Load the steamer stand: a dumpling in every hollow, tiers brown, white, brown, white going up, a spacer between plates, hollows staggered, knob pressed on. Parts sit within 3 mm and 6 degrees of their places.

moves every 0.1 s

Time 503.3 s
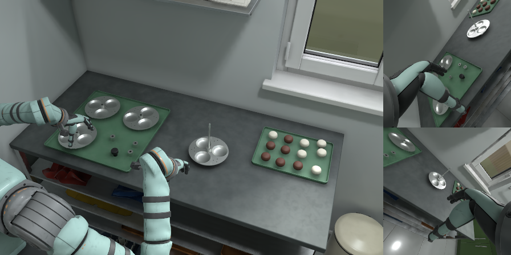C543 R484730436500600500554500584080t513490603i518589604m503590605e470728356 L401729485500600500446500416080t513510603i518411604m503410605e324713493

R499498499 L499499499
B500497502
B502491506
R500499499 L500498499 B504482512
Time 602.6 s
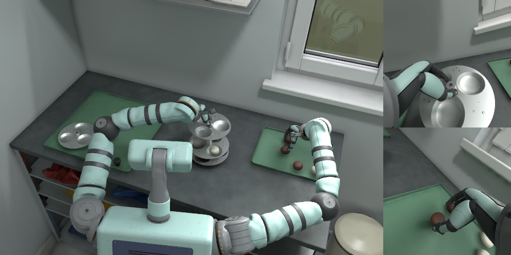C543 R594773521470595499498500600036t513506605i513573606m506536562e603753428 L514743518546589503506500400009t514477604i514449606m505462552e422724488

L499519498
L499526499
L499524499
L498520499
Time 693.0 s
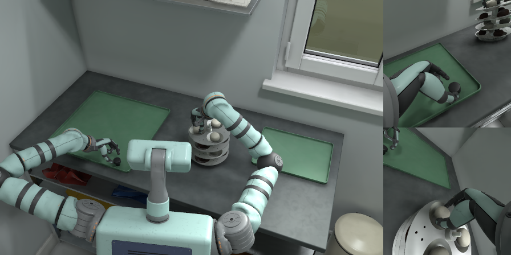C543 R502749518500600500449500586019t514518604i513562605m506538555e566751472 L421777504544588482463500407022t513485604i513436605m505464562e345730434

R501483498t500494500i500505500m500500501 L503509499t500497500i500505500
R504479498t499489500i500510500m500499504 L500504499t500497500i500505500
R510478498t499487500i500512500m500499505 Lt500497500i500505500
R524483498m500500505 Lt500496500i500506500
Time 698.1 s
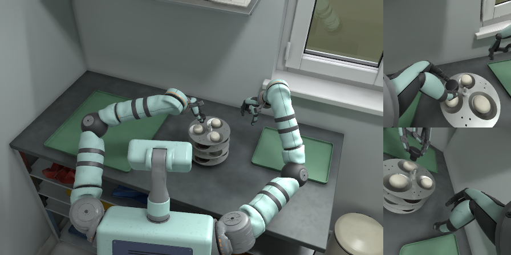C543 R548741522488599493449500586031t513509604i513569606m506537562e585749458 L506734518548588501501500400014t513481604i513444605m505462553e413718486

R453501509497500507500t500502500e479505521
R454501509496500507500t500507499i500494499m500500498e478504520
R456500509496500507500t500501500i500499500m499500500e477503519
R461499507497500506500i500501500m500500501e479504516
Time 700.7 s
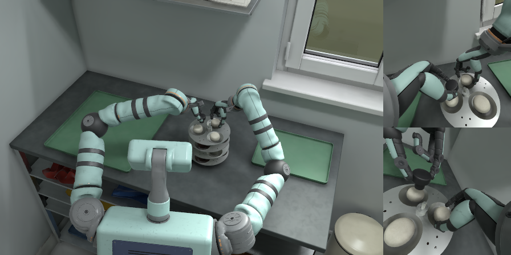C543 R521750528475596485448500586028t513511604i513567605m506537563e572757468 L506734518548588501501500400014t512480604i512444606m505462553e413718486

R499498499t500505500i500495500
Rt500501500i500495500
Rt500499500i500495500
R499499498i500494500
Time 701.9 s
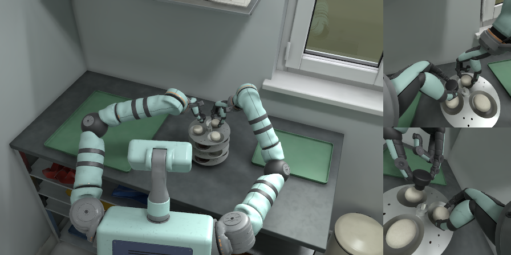C543 R521750528475596485448500586020t513515604i513558605m506537559e572757468 L506735518548588501501500400014t512480604i512444606m505462553e413718486

Rm500500497
hold
hold
hold
R497497500
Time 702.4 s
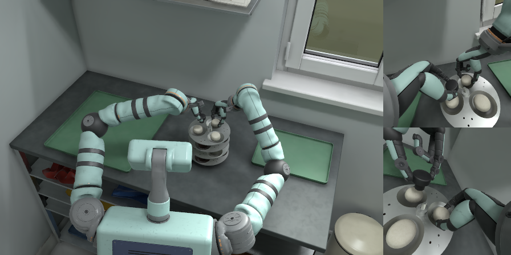C543 R521750528475596485448500586019t513515604i513557605m506537556e572757468 L506735518548588501501500400014t512480604i512444606m505462553e413718486

R496497501
R496498501
hold
hold
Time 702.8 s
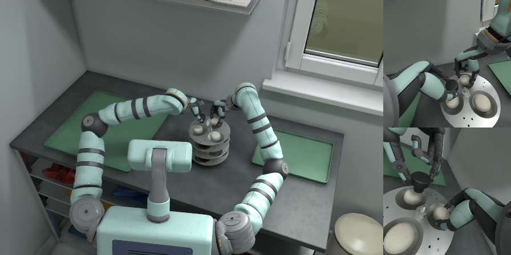C543 R520749528475596485448500586019t513515604i513557605m506537556e571756469 L506735518548588501501500400014t512480604i512444606m505462553e413718486

hold
Rt500506500i501494499
hold
hold
hold
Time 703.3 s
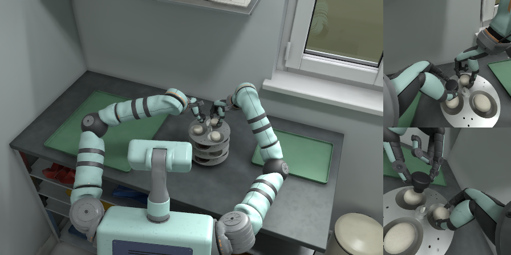C543 R520749528475596485448500586018t512516605i513556605m506537556e571756469 L506735518548588501501500400014t512480604i512444606m505462553e413718486

R499501499
R499503499
hold
R499499498500501500500
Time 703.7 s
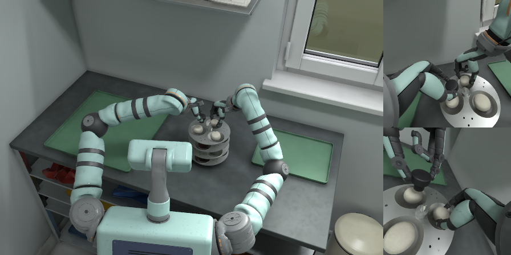C543 R520750528475596485449500586018t512516605i513556605m506537556e571757469 L506735518548588501501500400014t512480604i512444606m505462553e413718486

R500499497500504500500
R502499497500506500500
R503499497500507500500
R502498497500507500500
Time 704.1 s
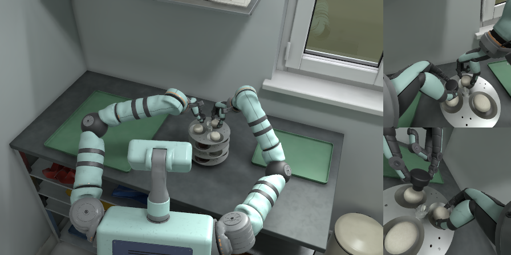C543 R521751528473596487457500590018t513516605i513556605m506537556e574758467 L506735518548588501501500400014t512480604i512444606m505462553e413718486

R501498498500505500500
hold
R499497499
R499495499
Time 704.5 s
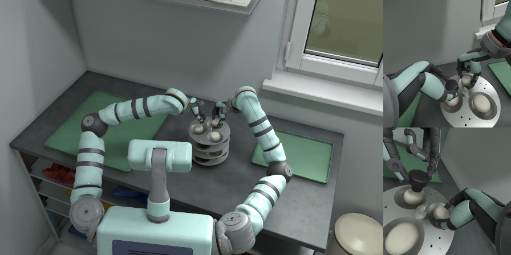C543 R521750528473595488460500591018t512516605i513556605m506537556e574757467 L506735518548588501501500400014t512480604i512444606m505462553e413718486

R498495499
Re494503504 Lt502490498i502511497
R498498499
hold
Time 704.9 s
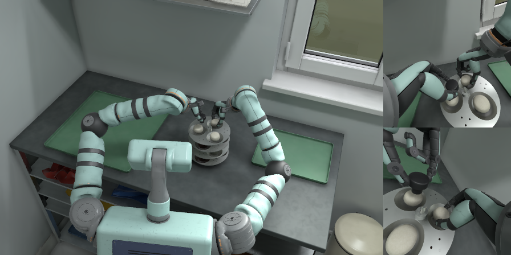C543 R520750528473595488460500591018t512516605i513556605m506537556e573757467 L506735518548588501501500400014t513480604i513444605m505462553e413718486

hold
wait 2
R499499499t500503499i500497499
R499499500t500501500i500499500
R499498500t500499500i500501500
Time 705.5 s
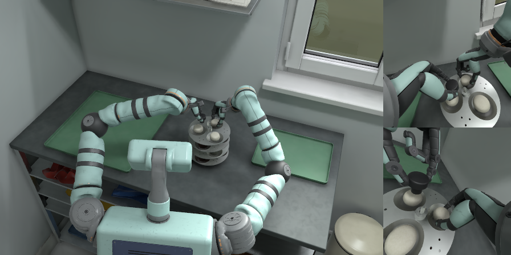C543 R520750528473595488460500591019t512515605i513557606m506537556e573757468 L506735518548588501501500400014t513480604i513444605m505462553e413718486

R499495499t500498500i500502500
R499489498t500498500i500503500
R500484499t500497500i500504500
R505479502t500493500i500510500m500500503
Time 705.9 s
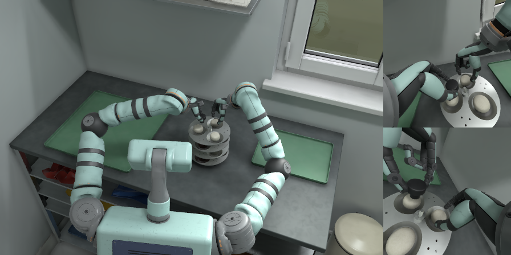C543 R521745528473596488459500591023t512513605i513561606m506537556e573754468 L506734518548588501501500400014t513480604i513444605m505462553e413718486

R512478504t500488500i500515500m500500505
R527483499t500489500i500514500m500500505
R540489492t500494500m500500504
R548495487
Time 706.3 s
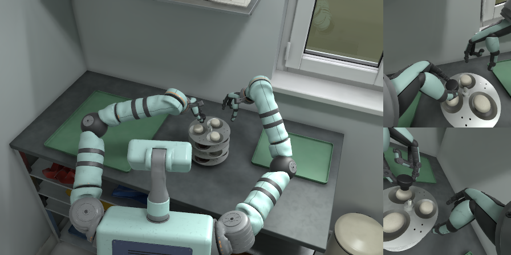C543 R535739527473595488459500591042t512502605i513576606m506536562e576749465 L506735518548588501501500400014t513480604i513444605m505462553e413718486

R550498485e520503483
R551499484e519503482
R550499484e517501483
R548499485
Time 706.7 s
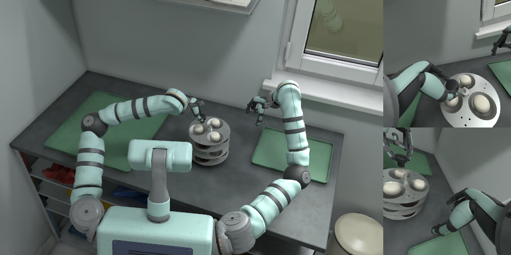C543 R558739521472595488459499591042t512501605i513576606m506536562e586750456 L506735518548588501501500400014t513480604i513444605m505462553e413718486

R543499486
R533498489
R523498492
R511499495
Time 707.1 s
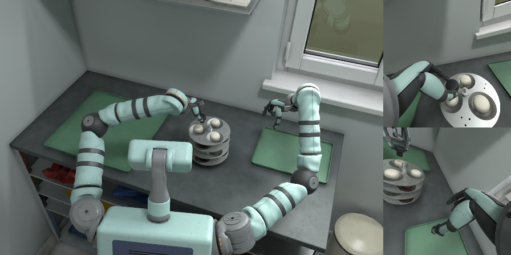C543 R572740518472595488459499591042t512501605i513576606m506536562e591748450 L506734518548588501501500400014t513480604i513444605m505462553e413718486

hold
hold
hold
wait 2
R498498499
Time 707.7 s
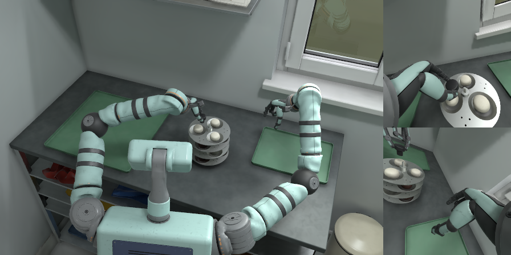C543 R572740518473596488459500591042t512501605i513576606m506536562e592748450 L506735518548588501501500400014t513480604i513444605m505462553e413718486

hold
hold
hold
R483497499501500498500t500504500i500497500 L486498504
R465496500501500496500t500509500 L473497510t499490498
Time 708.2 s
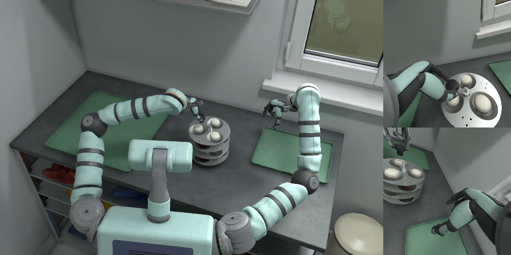C543 R569740518474596489460500591041t512502605i513576606m506536562e591749450 L504734519548588501501500400014t513480604i513444605m505462553e411718486

R452494501502500495500t501503500i500496500e490504513 L463497514
R446493501503500495500t501503500i500496500e487503517 L458497517
R445494500503500495500t500502500i500496500e484499519 L456498518
R446495500502500495500i500496500e481496521 L457497518t502489498
